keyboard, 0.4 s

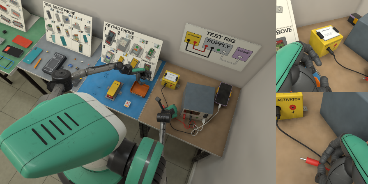R 133 1159 448, -28 91 30, 89 13 44, 0, tips 17 36 107, 19 51 108, 6 45 63, -10 42 57, -22 42 51. L 19 1085 607, 48 65 -59, -72 -9 -69, 13, tips 17 -27 107, 17 -67 108, 6 -43 73, -10 -40 66, -22 -39 59. Base. Camera 1988, -3 89 45, 100 4 0

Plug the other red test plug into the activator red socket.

R> a8 r6 w35 k1 e16 j3 L> a1 r5 w17 k2 q3 j1
